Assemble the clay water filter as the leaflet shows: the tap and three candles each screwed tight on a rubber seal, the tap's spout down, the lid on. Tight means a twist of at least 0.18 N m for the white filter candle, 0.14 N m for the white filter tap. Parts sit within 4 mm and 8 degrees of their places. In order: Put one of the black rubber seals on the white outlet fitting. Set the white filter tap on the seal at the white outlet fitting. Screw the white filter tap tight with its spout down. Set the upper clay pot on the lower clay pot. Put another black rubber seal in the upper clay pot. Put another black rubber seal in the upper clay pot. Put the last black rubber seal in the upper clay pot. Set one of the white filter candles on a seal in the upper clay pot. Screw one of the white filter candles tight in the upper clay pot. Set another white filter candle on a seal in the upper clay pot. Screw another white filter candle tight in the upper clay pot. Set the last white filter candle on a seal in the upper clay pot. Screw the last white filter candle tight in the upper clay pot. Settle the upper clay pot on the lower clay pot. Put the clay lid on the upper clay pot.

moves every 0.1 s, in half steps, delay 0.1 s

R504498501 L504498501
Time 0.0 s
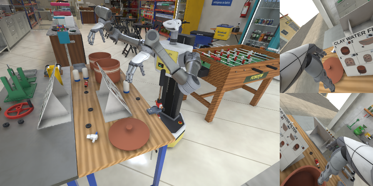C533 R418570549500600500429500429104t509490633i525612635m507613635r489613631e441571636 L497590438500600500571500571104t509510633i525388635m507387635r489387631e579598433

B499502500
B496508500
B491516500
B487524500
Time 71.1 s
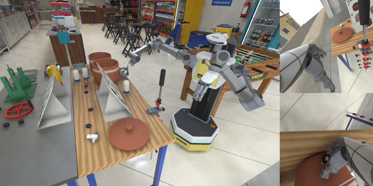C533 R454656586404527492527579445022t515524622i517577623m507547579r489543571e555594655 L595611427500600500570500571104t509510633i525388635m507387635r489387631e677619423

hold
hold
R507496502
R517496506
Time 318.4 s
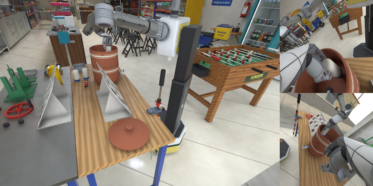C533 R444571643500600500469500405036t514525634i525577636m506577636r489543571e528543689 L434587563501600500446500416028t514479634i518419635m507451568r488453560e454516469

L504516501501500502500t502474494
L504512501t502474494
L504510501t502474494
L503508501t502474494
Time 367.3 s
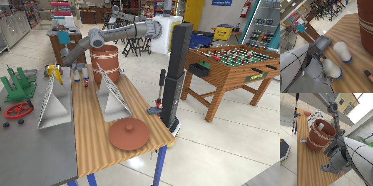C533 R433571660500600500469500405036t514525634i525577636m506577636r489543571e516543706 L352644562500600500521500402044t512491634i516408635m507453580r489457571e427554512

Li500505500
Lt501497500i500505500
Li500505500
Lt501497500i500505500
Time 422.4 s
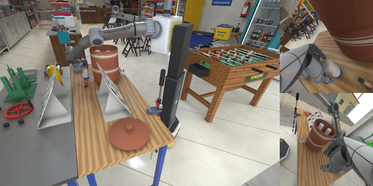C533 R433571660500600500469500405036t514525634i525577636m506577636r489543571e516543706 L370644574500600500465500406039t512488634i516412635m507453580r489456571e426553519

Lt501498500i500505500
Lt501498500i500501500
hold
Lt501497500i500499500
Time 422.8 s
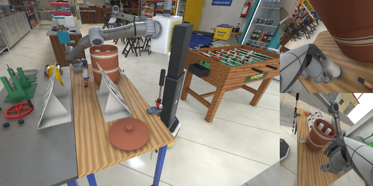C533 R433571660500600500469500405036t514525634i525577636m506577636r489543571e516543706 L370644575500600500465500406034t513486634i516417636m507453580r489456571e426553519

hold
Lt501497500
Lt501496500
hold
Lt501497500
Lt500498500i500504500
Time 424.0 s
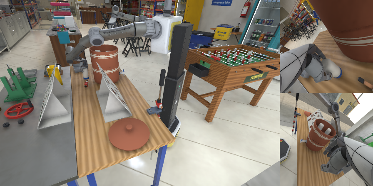C533 R433571660500600500469500405036t514525634i525577636m506577636r489543571e516543706 L370644574500600500465500406027t514479634i516418635m507453576r489456567e426553519

Lt502474494m500500497r500499497
L504494501t502474494m500500497r500499497
L504492501t502474493m500500497r500499497
L504482501t502474493m500500497r500499497
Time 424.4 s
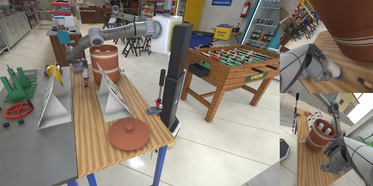C533 R433571660500600500469500405036t514525634i525577636m506577636r489543571e516543706 L370644574500600500465500406027t514479634i516419636m507453572r489455563e426553519

L504468501t502474493m500499497e496482506
L504452501t501474494i503526493r500499498e496470501
L503434501t501474494r500499499e499464496
Re493498494 L503422501t501474494m500499499e500458494
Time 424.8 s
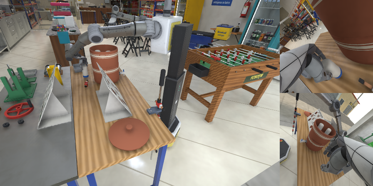C533 R432571660500600500470500405036t514525634i525577636m506577636r489543571e516543706 L370637574500600499465499406027t514479634i516419636m507452568r489454560e425547517

L504416501t501474494e500452494
L504414501t501474494
L504412501t501473494
L502412499t501473494
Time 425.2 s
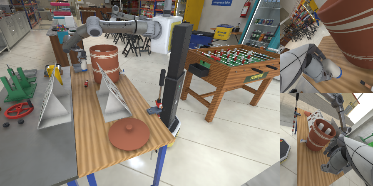C533 R433571660500600500469500405036t514525634i525577636m506577636r489543571e516543706 L370619575499600500465499406028t514480634i516419635m507451568r489454560e426536513

L504412501t501473494
L504412501t501473493
L504412501t501473493
L503414501t501473493
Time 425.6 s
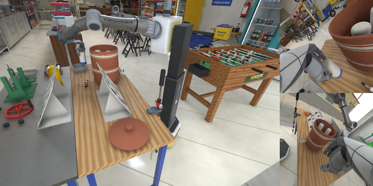C533 R433571660500600500469500405036t514525634i525577636m506577636r489543571e516543706 L370601574499600500465499406028t514480634i516419635m507451568r489454560e428525510

L503414501t501473493
L504412501t501473493e504462511
L504412501t501474493
L507412502t501474493
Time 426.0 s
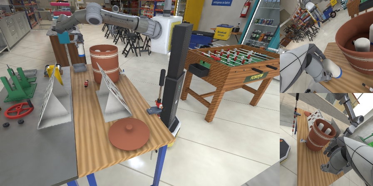C533 R432571660500600500469500405036t514525634i525577636m506577636r489543571e516543706 L369583574499600500465500406028t514479634i516419635m507451568r489454560e430516509

L511414502t501474493
L523414504500496500500t501473494
L539416509500494500500t501473494
L560428512500492500500t501473494
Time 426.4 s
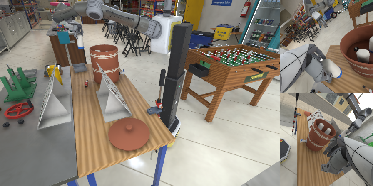C533 R432571660500600500470500405036t514525634i525577636m506577636r489543571e516543706 L372565575499600500467499406028t514480634i516419635m507451568r489454560e433508508

L579446514499488498500t501473493
L595466516501486497500t501473493
L605482519502484499500t501473493
L610492522502484499500t501473493e538482452
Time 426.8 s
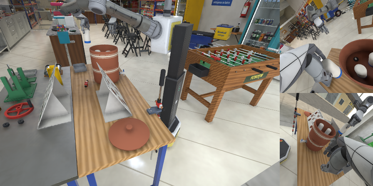C533 R433571660500600500469500405036t514525634i525577636m506577636r489543571e516543706 L390555578499600500476499403028t514479634i516419635m507451568r489454560e441500497

L610496522501484497500t501473493
L608500522501484497500t501473493
L604504522501484497500t501474493
L590510518501486497500t501474493
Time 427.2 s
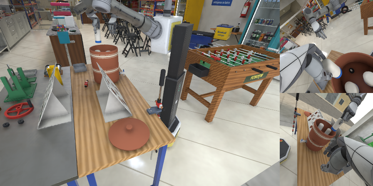C533 R433571660500600500470500405036t514525634i525577636m506577636r489543571e516543706 L413555583499600500488500401028t514479634i516419635m507451568r489454560e450498486

L569516513500490500500t501474493
L545520507500494500500t500473494
L523522504t500473494
L509518501t500474494
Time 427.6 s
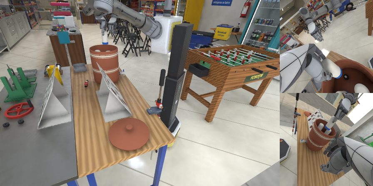C533 R433571660500600500470500405036t514525634i525577636m506577636r489543571e516543705 L425559585499600500495500400028t514480634i516419635m507451568r489454560e453498482

L504508501t500473493
L504500501t500473493
Lt500473493e493506505
Lt500473493
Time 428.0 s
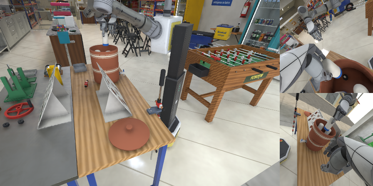C533 R432571660500600500470500405036t514525634i525577636m506577636r489543571e516543706 L425562585500600500495500400028t514480634i516419635m507451568r489454560e453499482

Lt500473493
Lt500473493
Lt500473493
Lt500473493
L504504501500502500500t500473493
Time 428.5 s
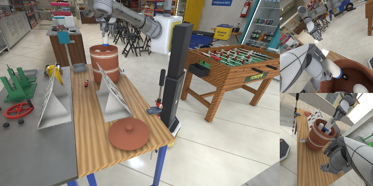C533 R433571660500600500469500405036t514525634i525577636m506577636r489543571e516543706 L425562585500600500495500400028t514480634i516419635m507451568r489454560e452499481

L504520501500506500500t500473493
L504538501500514500500t500473493
L502556499500520500500t500473493
L502566499500520500500t500473493
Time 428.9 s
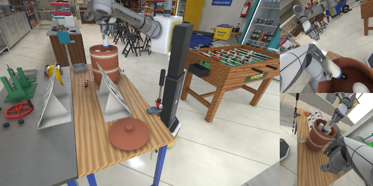C533 R433571660500600500469500405036t514525634i525577636m506577636r489543571e516543706 L425568585500600500487500401028t514480634i516419635m507451568r489454560e451501482

L502568499500520500500t500473493
L504564499500516500500t500473493
L504562499500510500500t500473493
L506552498t500473493
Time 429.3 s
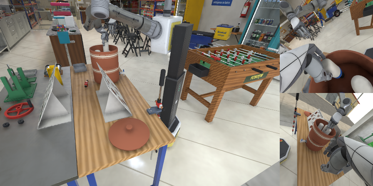C533 R432571660500600500469500405036t514525634i525577636m506577636r489543571e516543706 L425583585501600500475500403028t514480634i516419635m507451568r489454560e446505486

L504536501t500473493
L504522501t500473493
L504514501t500473493
L504510501t500473493
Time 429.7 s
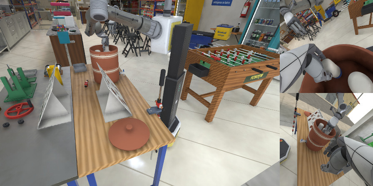C533 R433571660500600500469500405036t514525634i525577636m506577636r489543571e516543706 L425592585501600499474500404028t514480634i516419635m507451568r489454560e443508487

L503508501t500473493
L503508501t500473493
L504506501t500473493
L504504501t500473493
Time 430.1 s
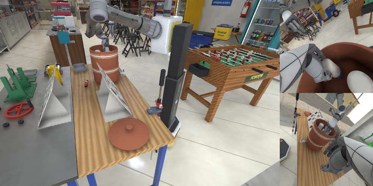C533 R433571660500600500469500405036t514525634i525577636m506577636r489543571e516543706 L425594585500600500474500404028t514480634i516419635m507451568r489454560e443509488

L504504501t500473493
Lt499474493
Lt499474494
Lt499474493
Lt499474493
Lt499474493
L504500499502512499500t499474494
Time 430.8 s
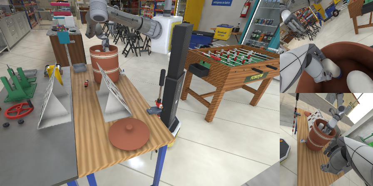C533 R433571660500600500469500405036t514525634i525577636m506577636r489543571e516543706 L425595585500600500473500404028t514479634i516419635m507451568r489454560e442510488

L504502499502532499500t499474494
L502502499500558500500t499474494e470512541
L502502499498584501500t499474494
L502502499500598500500t499474494
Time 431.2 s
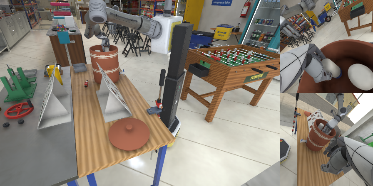C533 R433571660500600500469500405036t514525634i525577636m506577636r489543571e516543706 L425595585500600500451500413028t514479634i516418635m507451568r489454560e440511492

L502502499500602500500t499475494
L502502499498604501500t499475493e459510598
L502502499498604501500t499475494
L502502499498602501500t498475494
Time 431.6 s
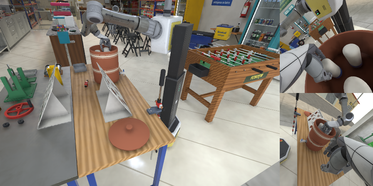C533 R433571660500600500469500405036t514525634i525577636m506577636r489543571e516543706 L425595585500600501405500469027t514479634i516418635m507451568r489454560e431514508

L502502499496602501500t498475494e477500596
L500502500496604501500t498475494
L500502500496604501500t498475494
L500502500496604501500t498475494e496488570
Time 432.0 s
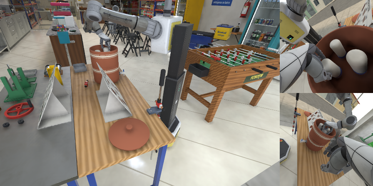C533 R433571660500600500470500405036t514525634i525577636m506577636r489543571e516543706 L425595585500600501410499544028t514479634i516418635m507451568r489454560e427513525

L500500500496602501500t498474494
L502502499498602501500t498475494
L500502500498604501500t498474493e507476536
L500500500499604503500t498474493
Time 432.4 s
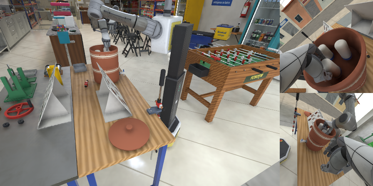C533 R433571660500600500470500405036t514525634i525577636m506577636r489543571e516543706 L425595586501600501466499594028t514479634i516418635m507451568r489454560e427510535

L503500501499602503500t498474494i504526494
L503502501499602503500t498474494
L500500500499602503500t498474494e510476486
L500500500500602500500t498474493
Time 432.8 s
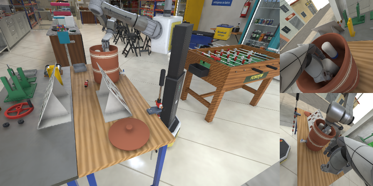C533 R433571660500600500470500405036t514525634i525577636m506577636r489543571e516543705 L425595586500600500542499591028t514479634i516418635m507451568r489454560e429504536

L503502501500602500500t498474493e513482453
L503502501501600502500t498474493
L503500501501600502500t498474493
L503500501500602500500t498474494e526496403
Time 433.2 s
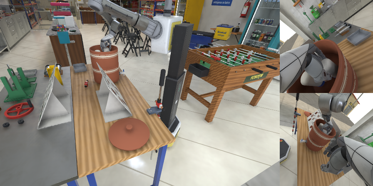C533 R433571660500600500470500405036t514525634i525577636m506577636r489543571e516543705 L425595586500600500593500536028t514479634i516419635m507451568r489454560e432499525

L502500499502602499500t498474494
L504500499502602499500t497474494e539510390
L504502499502602499500t497473494
L504502499502590499500t497473494
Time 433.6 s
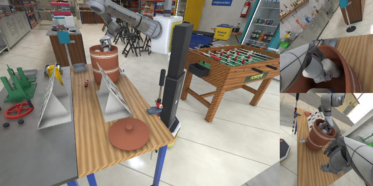C533 R433571660500600500469500405036t514525634i525577636m506577636r489543571e516543705 L425595586500600499592499460028t514480634i516419635m507451568r489454560e439499502

L504500499504570499500t497473494
L504500501504544499500t497474493
L503500501504518499500t497474493
Lt497473493
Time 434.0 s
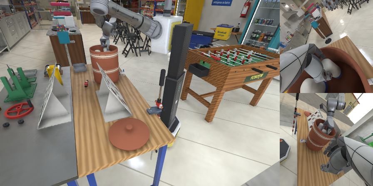C533 R433571660500600500469500405036t514525634i525577636m506577636r489543571e516543706 L425595585499600499558500418028t514480634i517419635m507451568r489454560e445501490

Lt497473493
Lt497473493
L504502501t498486498i501513498
Lt500501500i499500500
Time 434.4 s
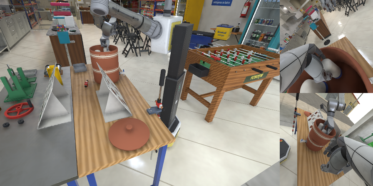C533 R433571660500600500469500405036t514525634i525577636m506577636r489543571e516543706 L425596585500600500557500418028t514480634i517419635m507451568r489454560e445501489

Li500499500
hold
Lt500501500i501500500
Li500499500
Lt499505500i500496500m500500501
